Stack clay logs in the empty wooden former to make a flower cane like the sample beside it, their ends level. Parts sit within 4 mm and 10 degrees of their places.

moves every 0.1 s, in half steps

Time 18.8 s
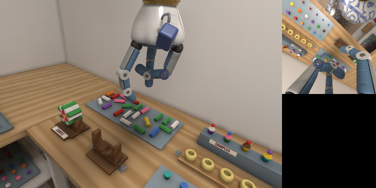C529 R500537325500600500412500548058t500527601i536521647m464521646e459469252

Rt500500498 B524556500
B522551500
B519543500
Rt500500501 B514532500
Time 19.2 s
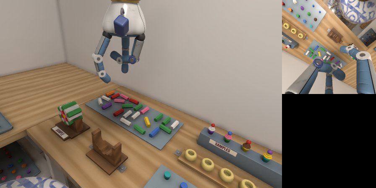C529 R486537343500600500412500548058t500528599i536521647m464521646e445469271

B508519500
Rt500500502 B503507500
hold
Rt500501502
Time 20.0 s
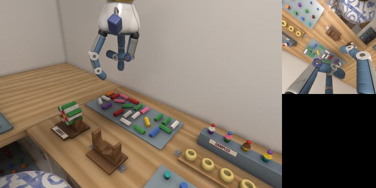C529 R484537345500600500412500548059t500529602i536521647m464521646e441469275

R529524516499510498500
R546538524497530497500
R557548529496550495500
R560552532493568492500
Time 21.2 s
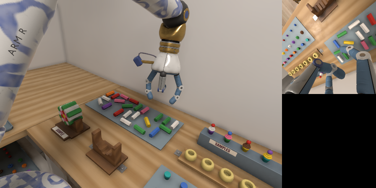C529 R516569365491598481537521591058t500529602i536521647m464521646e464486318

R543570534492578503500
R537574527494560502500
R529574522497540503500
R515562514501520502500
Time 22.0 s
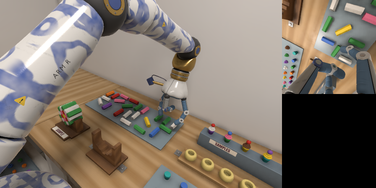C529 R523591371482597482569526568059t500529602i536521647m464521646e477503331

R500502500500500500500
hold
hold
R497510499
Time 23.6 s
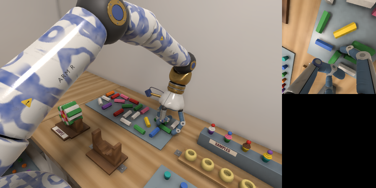C529 R522602371482597482569526568058t500528602i536521647m464521646e477508334

hold
Ri496497500m503498500
Rt500500499
hold
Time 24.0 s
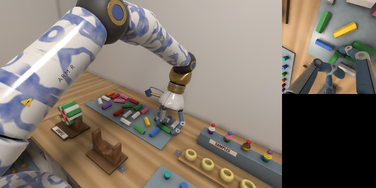C529 R523602371482597482569526568054t500528602i533519647m466519646e477508334

Ri496498500m503498501
Rt500500501m503498501
Rt500500501m504498500
Ri496498500m505498500
Ri495498499m506498499
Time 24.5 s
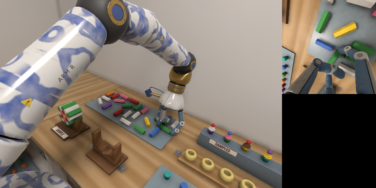C529 R523602371482597482569526568051t500528603i532518647m468518647e477508334

Rt500500499i494498499m507498498
Ri493498499m507498499
Ri493499499m507499499
Rt500500501i492500499m507500499
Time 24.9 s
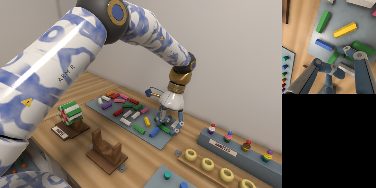C529 R523602371482597482569526568050t500528602i531517647m469517647e477508334

hold
R500496500
R497482497500498500500
R488462489500492500500
R466448474500470500500
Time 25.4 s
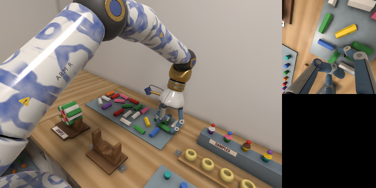C529 R522599370482597481567526570051t500528603i531518647m469517647e476505333

R445444458500446500500
R434450451500428500500
R434458449498418501500
R436464450498414501500
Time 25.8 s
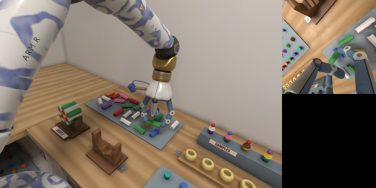C529 R510588361493597476528525593051t500529603i531518647m469517647e464489323

R435466453498414501500
R435468453498414501500
R434470455496414501500
R434472455496414501500
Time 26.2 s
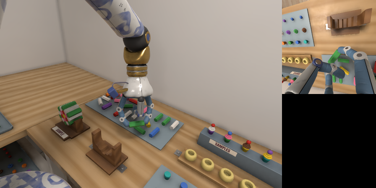C529 R496581351509597476467525591051t500529603i531518647m469517647e453477307

R434474457498418501500
R434478457498430501500
R436482461498448501500
R449494469498472501500
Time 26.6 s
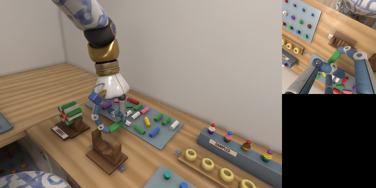C529 R483576342520597483427526563051t500528603i531518647m469517647e444471288

R464502476499488503500
R481508488
R492508496
R498506501
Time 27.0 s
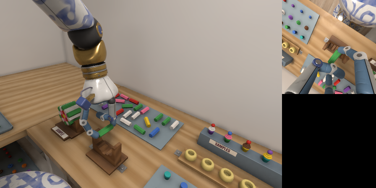C529 R478578339520597484423526559051t500529603i531518647m469517647e443470285

hold
hold
R500518500
R500538500
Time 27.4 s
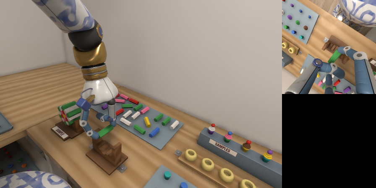C529 R477579339520597484423526559050t500528603i531518647m469517647e443470286

R501556502
R500564500500502500500
R498558501
R498546501
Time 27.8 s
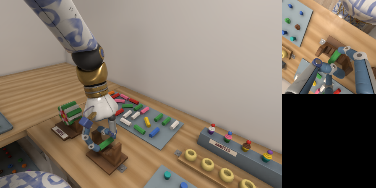C529 R477592339520597483424526560051t500529603i531518647m469517647e446472295

R500532500
R500518500
R500508500
hold
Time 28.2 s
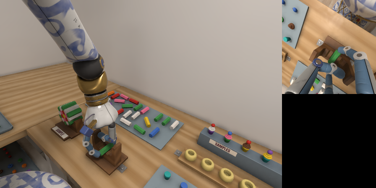C529 R477597339520597484424526560050t500528603i531517647m469517647e446473299

hold
hold
Ri504502500m496502500
hold
Ri504503500m496503500
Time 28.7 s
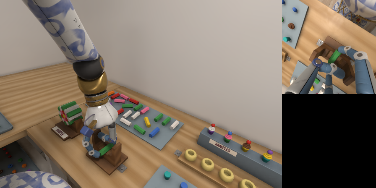C529 R477597339520597484424526560053t500528603i533518647m467518647e447473299

Rt500500499i504503500m496503500
Ri502501500m498502500
Ri501501499
hold
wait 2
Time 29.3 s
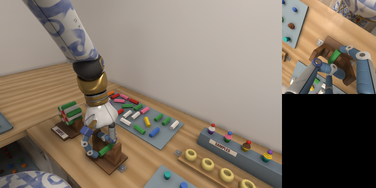C529 R477597339520597484424526560058t500528602i536521647m464521647e447473299

R500480500m500500499
R499456504500498500500
R498432524500488500500
R494422551500474500500
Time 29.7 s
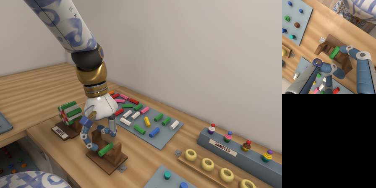C529 R477588341521597485422526557058t500528602i536521647m464521646e445472294

R490434586501454502500
R485456617501436504500
R482480633501426504500
R480494638501422504500
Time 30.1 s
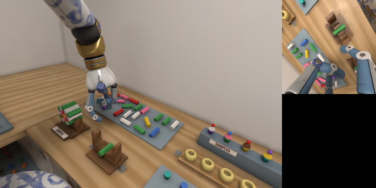C529 R474578364523597494405523520058t500528602i536521646m464521646e445473299

R478506639501420504500
R478514639501422504500
R476520639501422504500
R476522638499422504500
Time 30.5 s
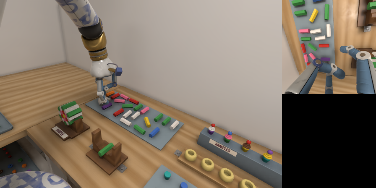C529 R469580393519598506409520465058t500529602i536521646m464521646e449481316

R474528638499422504500
R474532632501430504500e521574586
R478536613501446504500e512576578
R481540591503466501500
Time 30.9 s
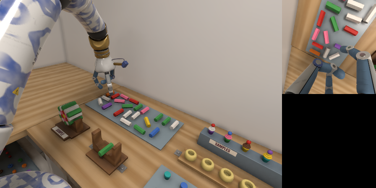C529 R464587420511599512435517425058t500528602i536521646m464521646e454497335

R487542561502482499500
R493540536
R497528516
R499516504
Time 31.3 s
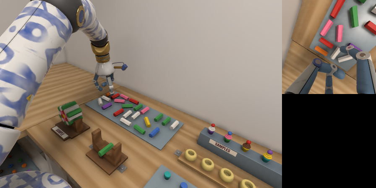C529 R462594429511599513441517421058t500529602i536521646m464521646e454507343

R500506500503500501500
hold
hold
hold
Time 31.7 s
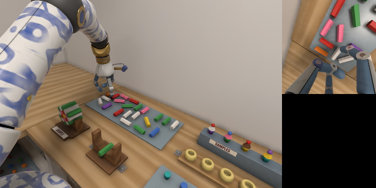C529 R462595429510598514441517421058t500528602i536521646m464521646e454506343

R498510494
R499518490
R500522494
R499522498
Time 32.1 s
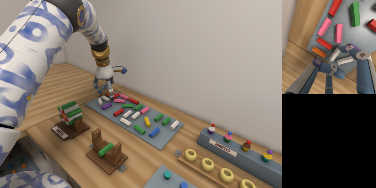C529 R462598428510598514441517421058t500528602i536521646m464521646e454506343

R500522500
R500518500
R500512500
R500508500
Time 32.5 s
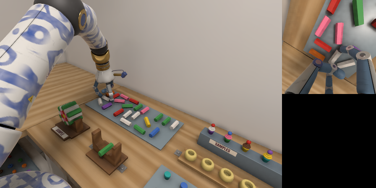C529 R461602428510599514441517421058t500529602i536521646m464521646e454508344

hold
hold
R500500500
hold
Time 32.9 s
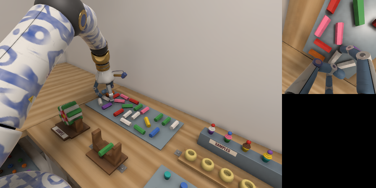C529 R461603428510598514441517421058t500528602i536521646m464521646e454508344

Ri496498500m504498500
hold
Ri496498500
Ri496498500m503498500
Ri497498500m503498500
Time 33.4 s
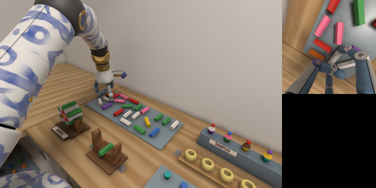C529 R461603428510598514441517421053t500529602i532519647m468519646e454508344

Ri496498500m503498500
Ri496498500
Ri495498500m503499501
Ri495498499m504500500
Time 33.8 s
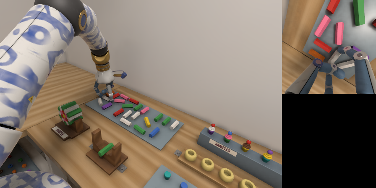C529 R461603428510598514441517421051t500528602i531517647m468518647e454508344

Ri494499499m505500500
Rm507500499
Ri493500499m508500499
hold
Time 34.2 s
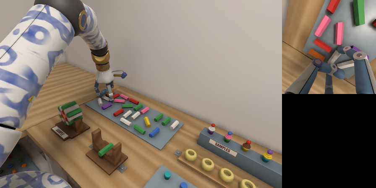C529 R461603428510598514441517421051t500528602i531517647m469518647e454508344

R501498497
R501482491500502500500
R505464479500504500500
R513450445500516500500
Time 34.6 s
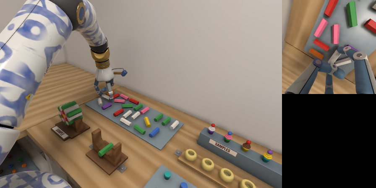C529 R462598425511598514439517422051t500529602i531517647m469519648e454505342

R522446410500532500500
R530448384500554500500
R532454371498570501500
R532458366498578501500
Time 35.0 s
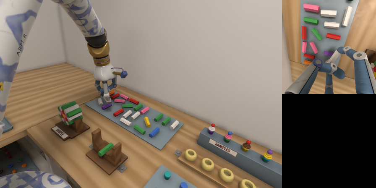C529 R468588400515598509413518453051t500528602i531517647m469519648e452487325

R531460362498580501500
R530464361498582501500
R528470361496582501500
R526476360496580501500
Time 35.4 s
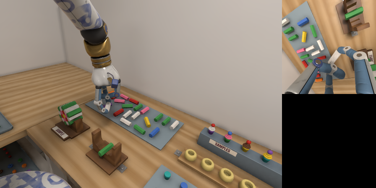C529 R475580371517599500402517509051t500529602i531517647m469519648e448476306

R526482360496580501500
R523496363498574501500
R520514373498566501500
R514538400496546501500
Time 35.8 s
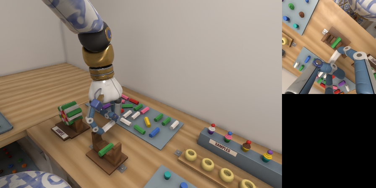C529 R479581343514599492418516555051t500528602i531517647m469519648e445471288

R511554433496528501500
R507558466
R504552486
R499538498
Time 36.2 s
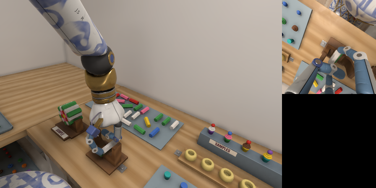C529 R481593336513599489423517561051t500529602i531517647m469519648e447471292

R498524501
R500510500
hold
hold
hold
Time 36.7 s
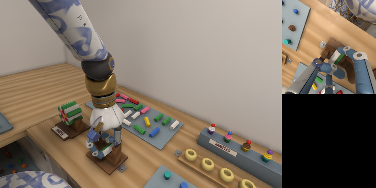C529 R481595337513599489423517561051t500529602i531517647m469519648e448472294

Ri504502500m496503500
hold
Ri504503500m496503500
Ri504503500m497502500
Rm499500500
